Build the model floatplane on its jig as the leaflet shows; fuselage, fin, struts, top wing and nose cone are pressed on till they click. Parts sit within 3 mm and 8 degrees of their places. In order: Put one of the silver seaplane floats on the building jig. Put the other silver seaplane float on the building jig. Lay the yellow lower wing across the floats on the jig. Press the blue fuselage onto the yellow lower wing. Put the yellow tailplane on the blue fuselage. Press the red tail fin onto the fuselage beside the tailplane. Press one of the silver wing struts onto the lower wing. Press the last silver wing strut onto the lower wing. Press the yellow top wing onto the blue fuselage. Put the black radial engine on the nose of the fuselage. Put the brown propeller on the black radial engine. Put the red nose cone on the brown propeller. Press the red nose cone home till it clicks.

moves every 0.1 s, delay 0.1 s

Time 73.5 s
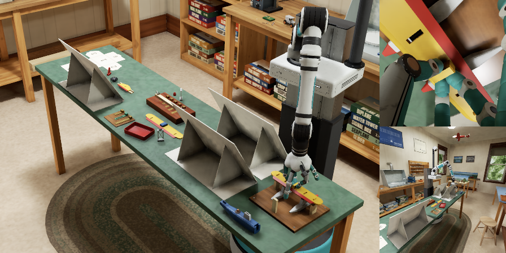C532 R608823665501600498437503578008t500487646i589471646m507509646r493509646l406469644e613671710

R499501500
R499503500
R499505500m497480488r504478487
R499506500
R499506499
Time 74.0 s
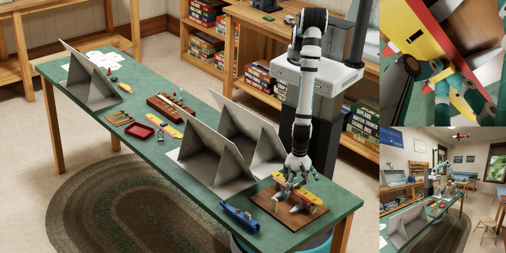C532 R608824665501600498437503578008t500487646i589471646m507509646r493509646l406469644e613671710

R499507499
R499507500
R499506500
R498506500
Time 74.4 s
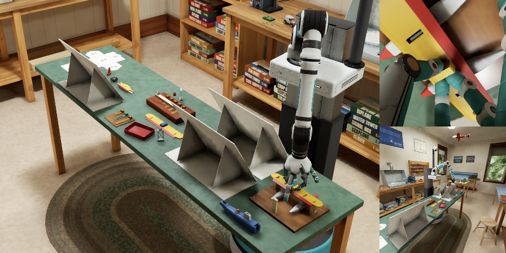C532 R608826665501600498437503578008t500487646i589471646m507509646r493509646l406469644e613673709

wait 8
R499501500t500516490m497490494r504489493
Rt500502499m500499499r500499499
R499500499t500499500m501500500r499500500
Rm501500500r499500500
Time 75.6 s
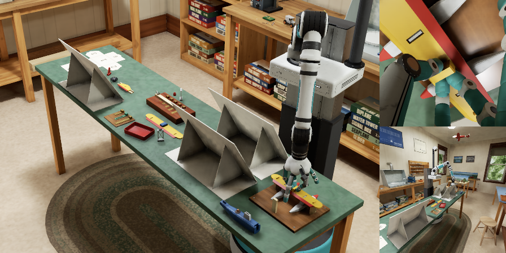C532 R608827666501600498437503578009t500487647i589471646m507510646r493510646l406469644e613674709

R498500500t500500499m501500500r499500500
R498500500t500500499
R498499499t500496499m503503499r497503499
R499498499t500494499i512496493m505506499r495507499l491497494
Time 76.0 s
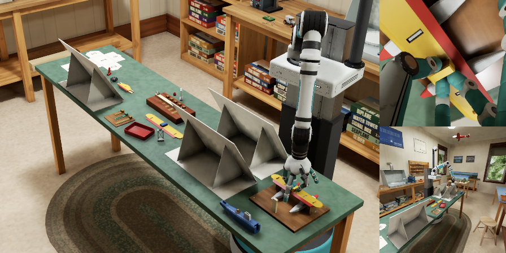C532 R608827666501600498437503578013t500484647i589471646m508511646r492511647l406469644e613674709

R499491500i516495490m504506500r496506500l486496490
R499484500500499500500t500498500i516495490m502504501l486496490
R498480500500494500500i512496492l490497492
R496480498500489500500i509497493l493498494
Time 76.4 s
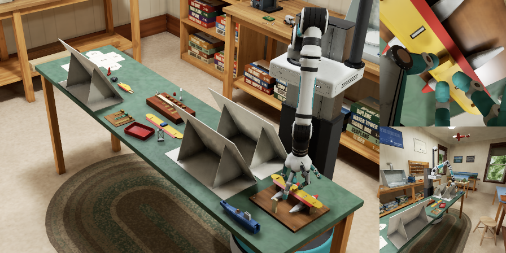C532 R608822665501600497437503577025t500479646i602467637m512516646r488516646l395466636e613670711

R488488494501481500500i506498495l496498496
R479497488501474500500i503499497l497499497
R468502480500471500500i503499497
R458502474500470500500
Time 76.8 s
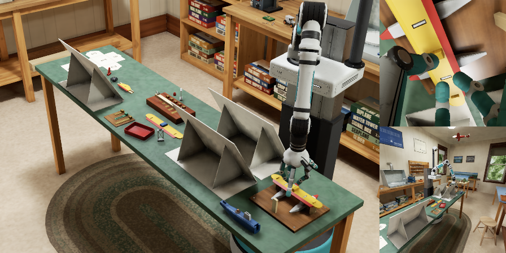C532 R604816663501600498418502557026t500479646i611464631m512517646r487517646l388464630e611668713

R453501471500470501500i503499497
R451501470500470501500
R451500470500470501500
R450500470500470500500
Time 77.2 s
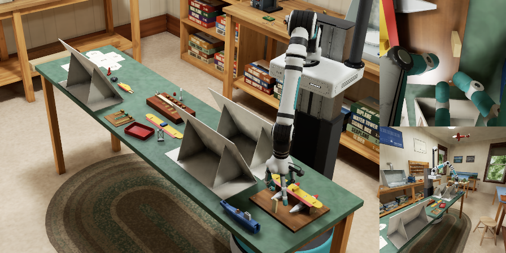C532 R585816651501600499401501515026t500479646i611464631m512517646r487517646l387464629e602676710

R451500470500470500500
R452500471500470501500
R459500475499472501500
R468500480499474500500
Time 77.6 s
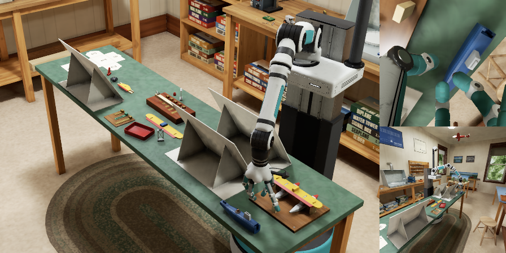C532 R564815638501600500405501470026t500479646i612464630m512517646r487517646l387464629e593689708

R481501488500477500500
R492503494500480501500
R498509495500487501500
R499514495500494500500
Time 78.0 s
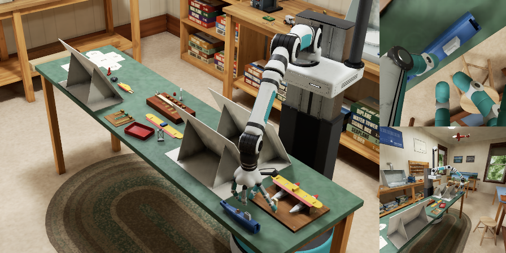C532 R555815633501600501421501439026t500479646i612464630m512517646r487517646l387464629e589697707

R499512496
hold
R499502499499500500500
hold
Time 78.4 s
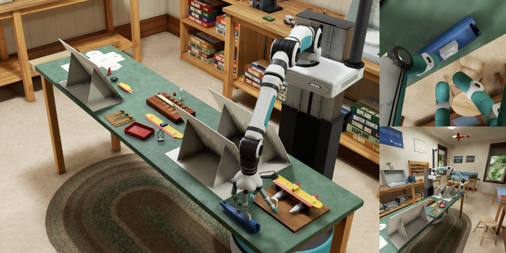C532 R556819632500600501424501435026t500479646i612464630m512517646r487517646l387464629e589700706

hold
R500509496
R501517493500499500500
R501521493
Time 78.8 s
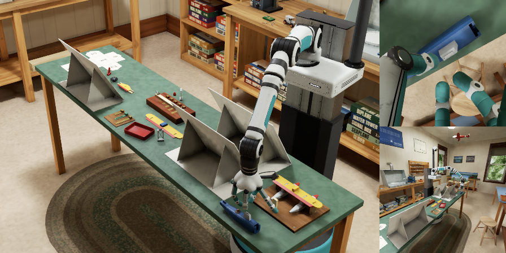C532 R556820631500600500424500435026t500479646i612464630m512517646r487517646l387464629e589701705

R500521494
R499520496
R499519498
R498514498
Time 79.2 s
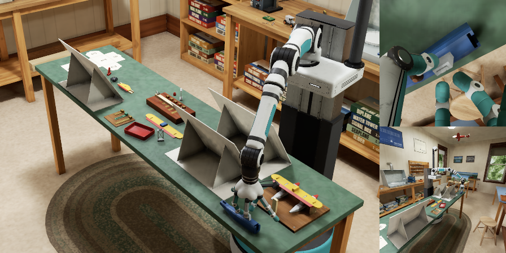C532 R557828629500600500425500434026t500479646i612464630m512517646r487517646l387464629e589710704

R498510498
hold
hold
hold
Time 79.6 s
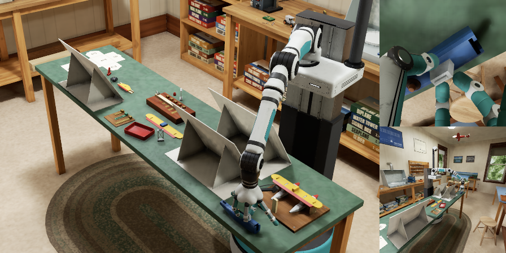C532 R557832629500600500425500434026t500479646i612464630m512517646r487517646l387464629e589713704

hold
Rt500501500i501499499m499499500r501499500
Rt500504500m497496500r503496500
hold
R499502499t500504500i501500499m497496500r503496500
Rt500504500m497496500r503496500
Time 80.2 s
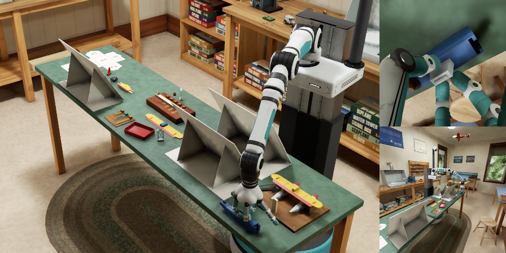C532 R557832629500600500425500434020t500482646i612463630m510514647r489514647l387464629e589713704

Rt500504500m497496500r503496500
Rt500504500m497496500r503496500
Rt500504501m497495500r504495500
Rt500504498m497496497r503496497
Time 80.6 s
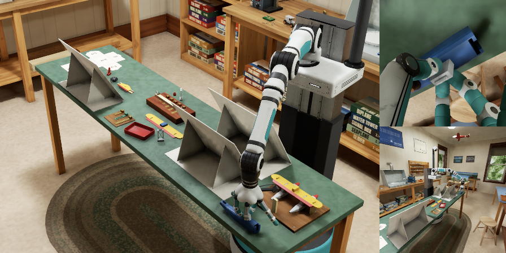C532 R557832629500600500425500434011t500486647i611464631m507511647r492511647l387464629e589713704

Rt500513491i499500501m492489491r508489491l504501504
Rt500522483i496501503m488483485r513483485l506502505
Rt500524482i494502505m487482484r514482484l506502505
Ri494502505m487482485r513482485l506502505
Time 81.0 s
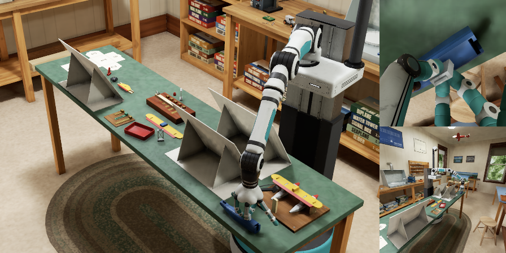C532 R557832629500600500425500434006t500488646i609464632m506508646r494509646l390464632e589713704

Ri494502505l506502505
Ri494502505l506502505
Rl506502504
Rl506502504
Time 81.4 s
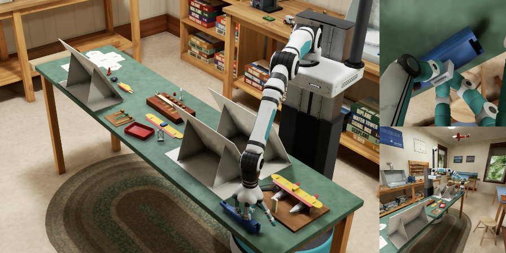C532 R557832629500600500425500434006t500489645i602467638m506508646r494509646l397467638e589713704

R498500499
R498493499l505502503
R498485499
R501482501500497500500
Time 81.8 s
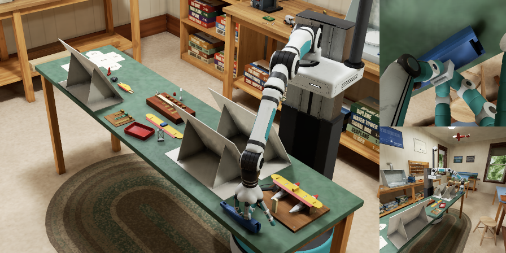C532 R557831629500600500425500434006t500489645i600467640m506508646r494509646l403469642e589712704

R506481504500493500500l503501501
R513479508501487500500
R519476511501481500500m488482486l503501501
R526473515501475500500r512481485l503501501
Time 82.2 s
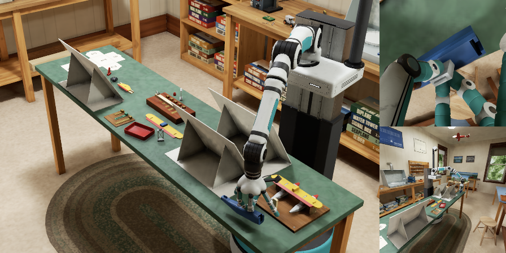C532 R560822631500600500433500426006t500489645i600467640m506508646r494509646l408470644e591700705

R531472519500471500500
R535475523500469500500
R537479525501469500500
R539484527501469500500
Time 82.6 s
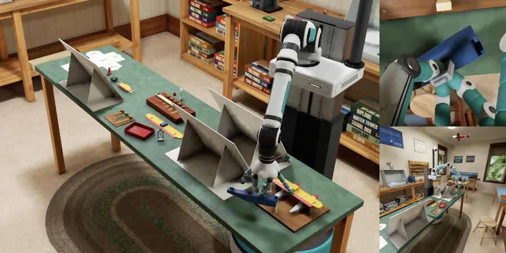C532 R574810640499600499468499405006t500489645i600467640m506508646r494508646l410471645e598680709

R541488529501469500500
R541492531501469500500
R540494530501469500500
R535497526502472500500
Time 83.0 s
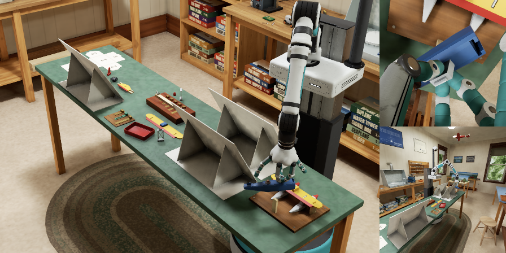C532 R592804653499600499515499401006t500489645i600467640m506508646r494508646l411471645e608665715

R530499522501475499500
R523501517501479499500
R517503513501483500500
R512508509501488500500
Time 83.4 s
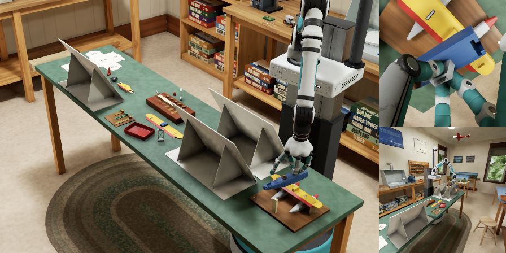C532 R606803663499600500551500414006t500489645i600467640m506508646r494508646l411471645e615659719

R507512505500493500500
R502517502
R499520501
R498513500500500499500
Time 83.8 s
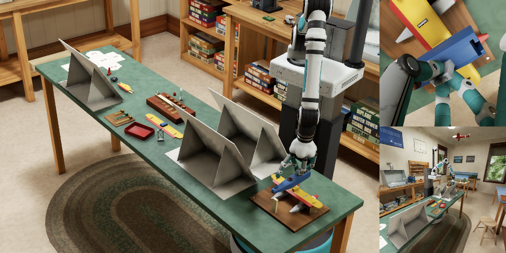C532 R610808666498600500562501421006t500489645i600467640m506508646r494508646l411471645e617660718

hold
R499500499
hold
hold
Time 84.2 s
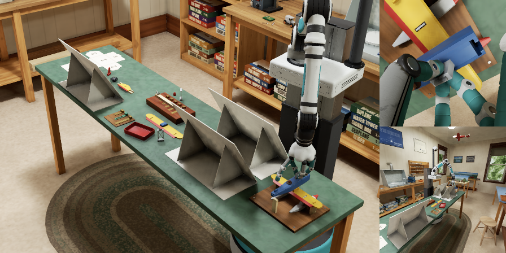C532 R610811666499600500562501421006t500489645i600467640m506508646r494508646l411471645e616662716

hold
R498501500499500501500
R499502500498500502500
R500502500497500503500
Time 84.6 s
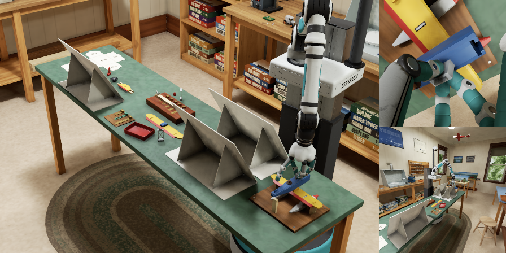C532 R610811666498600499562501421006t500489645i600467640m506508646r494508646l411471645e616662716

R500503500497500503500
R499504500
R499505500499500501500
R499505499
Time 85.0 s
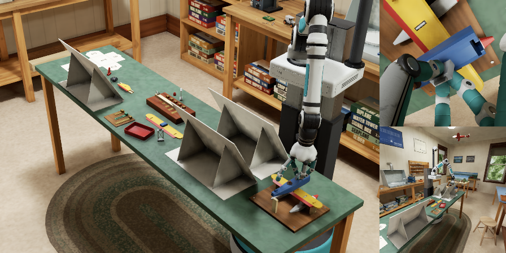C532 R610812666495600496562500421006t500489645i600467640m506508646r494508646l411471645e618662716

R499506500
R498506500
R498506500
R499506499
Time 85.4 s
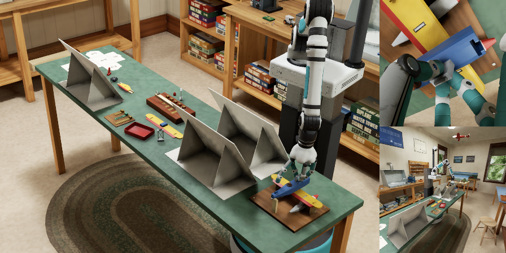C532 R610815666495600496562500421006t500489645i600467640m506508646r494508646l411471645e618664715

R499506499
R498505499
hold
hold
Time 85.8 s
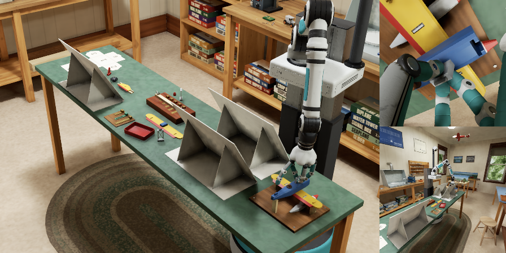C532 R610816666495600496562500421006t500489645i600467640m506508646r494508646l411471645e618665714

R499504500
R499506500
R498508500
R498509500
R498509500
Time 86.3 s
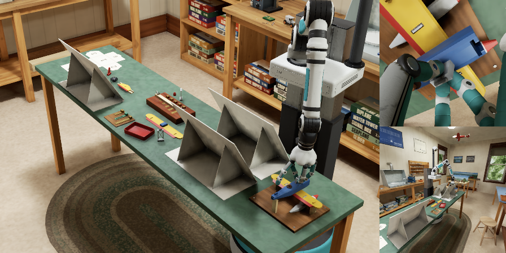C532 R611817666494600495562500421005t500489645i600467640m506508646r494509646l411471645e618665713

Rm487482485r513482485
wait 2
Rt500512493m493491494r507491494
R498507500t500501500m500500501r500499500
R498505500t500499500m500501500r500501500
Rm500501500r500501500
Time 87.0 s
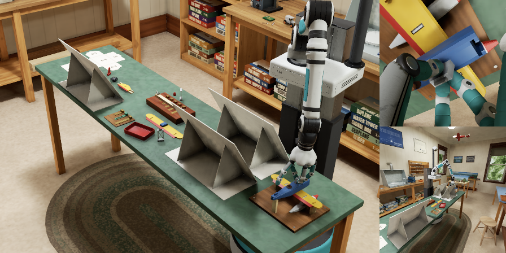C532 R610817666494600496562500421008t500487646i600467640m506509646r493509646l411471645e617666713

R499502501t500500499m500501499r500501499
R499501501t500500499i501500499m501502500r499501500l498499499
R499500500t500496500m503504500r497504500l497499499
R498497500t500490500i507498494m506508500r495508500l487496493
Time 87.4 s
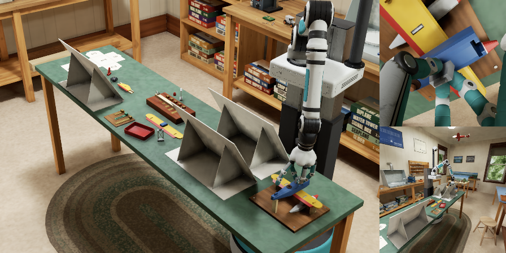C532 R610817666494600496562500421011t500485645i600468640m507511646r492511646l410471644e618666713

R498490500t500487501i510497492m508510501r493510501l484495490
R498484500t500487501i510497492m509511501r492511501l485495490
R498481499500499500500t500488501i507498494m508511501r492511501l489496492
R495481500500498500500t500489500m508510500r492510500l493497494
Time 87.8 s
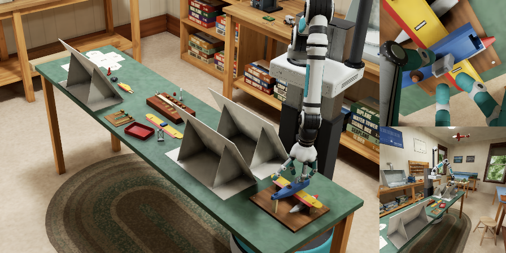C532 R610812666494600495562500422038t500471646i609465632m516521646r485521647l393466635e618662716

R488479500501494500500t500492500i503499498m506508500r494508500l496498496
R480477500502490500500t500496500
R473475500502487500500
R468473500502485500500l499500499
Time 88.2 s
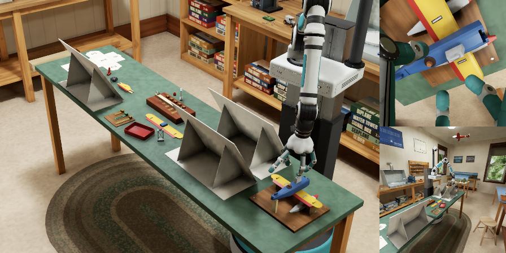C532 R605802666494600496570501429060t500462647i613464630m522530646r478530647l388463630e616656721

R465472501502484500500i501499499
R464472501503483501500
R462472502503483501500
R461472502503483500500i501500499
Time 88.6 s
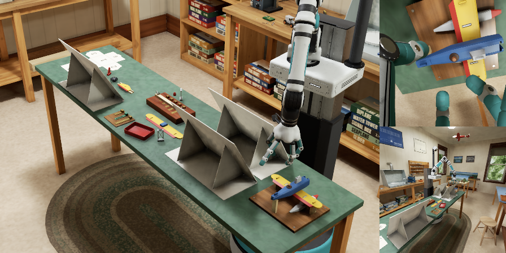C532 R590789667494600498586504449061t500462647i612463630m523531647r477531647l388463629e610651728

R462474501502485500500
R465478501502487500500
R470483501502489501500
R476487501502491501500
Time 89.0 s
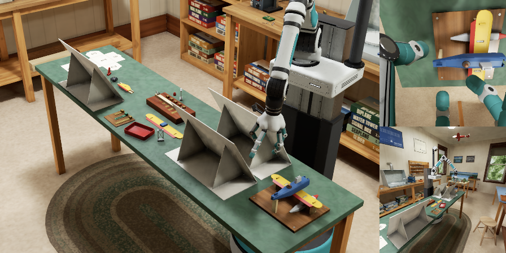C532 R575777668495600500595505469061t500462647i613463629m523531647r477531647l387463629e605648734

R486493500501495500500
hold
hold
hold
